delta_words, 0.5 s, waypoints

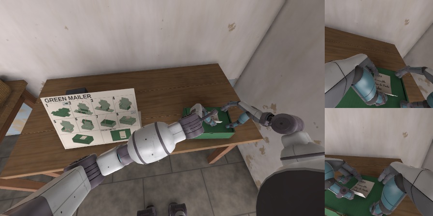R 352 637 387, -53 84 9, -1 -11 99, 80, tips 22 8 153, 29 108 155, 6 108 154. L 254 633 382, 73 68 8, 28 -19 -94, 43, tips 22 -14 154, 22 -101 155, 8 -55 93. Base. Camera 743, 0 82 57, 100 0 0

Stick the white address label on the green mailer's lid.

R down 5 tipnear 1 open 1t499500501i500500500m498501500 L right 3 down 4 near 1 tipnear 4 close 1t501499499i499500499m500500500 B500500500
